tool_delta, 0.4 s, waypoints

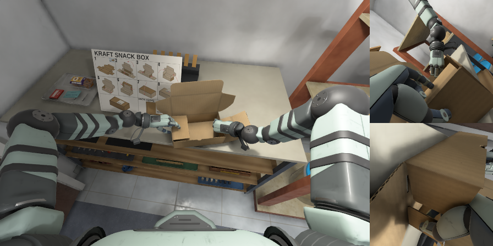R 161 634 439, 5 59 81, -100 7 1, 0, tips 11 32 104, 15 39 103, 5 38 53, -9 36 47. L -50 602 381, 56 83 6, -82 56 -8, 27, tips 13 -13 104, 12 -68 104, 6 -36 62, -8 -33 55. Base. Head 0 55. Camera 669, 0 82 57, 100 0 0

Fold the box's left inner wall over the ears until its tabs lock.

R506499504500501499501t512533482i506476483m500500501r500500500 L499505507465500500494t500494500i501500501m500500500r500500500 B500500500
